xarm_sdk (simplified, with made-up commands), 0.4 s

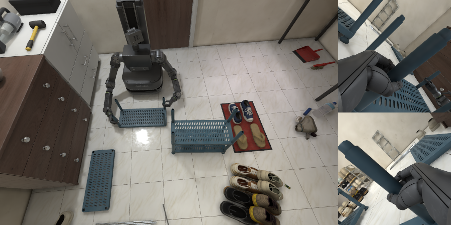R 615 -231 139, 30 95 0, 95 -30 0, 2, tips 12 31 102, 20 48 104, 5 44 104, -8 37 47, -18 35 42. L 420 233 138, 8 -100 0, -100 -8 0, 3, tips 13 -30 103, 20 -48 104, 5 -44 104, -9 -37 47, -18 -35 42. Base. Camera 1323 325 1559, -49 -2 -87, 2 100 -3
right.set_servo_cartesian([615.1, -230.6, 138.9, 138.0, -89.8, 114.6])
right.set_gripper_position(24)
right.move_thumb(12.3, 30.8, 102.5)
right.move_index(20.2, 47.7, 103.5)
right.move_middle(4.7, 43.6, 104.4)
right.move_ring(-8.2, 37.0, 46.7)
right.move_little(-18.0, 34.7, 42.4)
left.set_servo_cartesian([420.2, 232.6, 138.1, -56.6, -89.7, 151.5])
left.set_gripper_position(34)
left.move_thumb(12.7, -30.2, 103.2)
left.move_index(19.7, -47.6, 104.3)
left.move_middle(5.1, -44.4, 104.0)
left.move_ring(-8.7, -36.6, 47.1)
left.move_little(-18.3, -35.2, 42.3)
base.move(0.0, 0.0, 0.0)

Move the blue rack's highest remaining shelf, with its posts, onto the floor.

right.set_servo_cartesian([615.6, -232.6, 134.1, 151.5, -89.8, 100.9])
right.set_gripper_position(3)
right.move_thumb(13.3, 34.6, 101.1)
right.move_index(19.7, 46.3, 103.1)
right.move_middle(4.7, 41.9, 103.3)
right.move_ring(-8.2, 36.7, 46.5)
right.move_little(-17.7, 34.8, 42.5)
left.set_servo_cartesian([420.5, 234.7, 132.8, -120.0, -89.9, 214.7])
left.set_gripper_position(0)
left.move_thumb(18.3, -61.3, 86.2)
left.move_index(15.8, -28.0, 94.7)
left.move_middle(3.4, -30.3, 94.7)
left.move_ring(-8.7, -36.4, 47.1)
left.move_little(-18.0, -35.2, 42.2)
